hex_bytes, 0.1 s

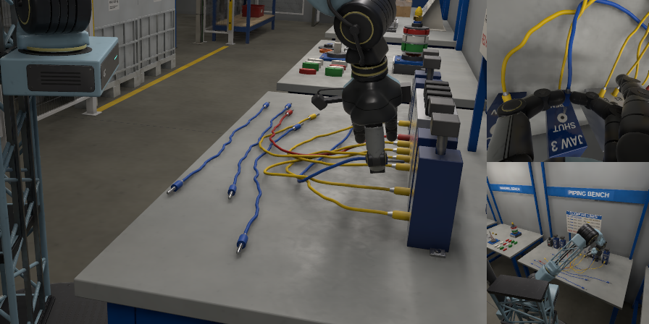R 259 360 1061, 22 95 24, 14 -27 95, 6, tips 0 -17 157, 30 95 176, 0 13 159, -30 94 177. Base. Camera 1293, 1 33 94, 100 -4 0

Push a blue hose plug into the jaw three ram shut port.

7E17F78057FE813805FFF800800800800800800800800800800800800800800800
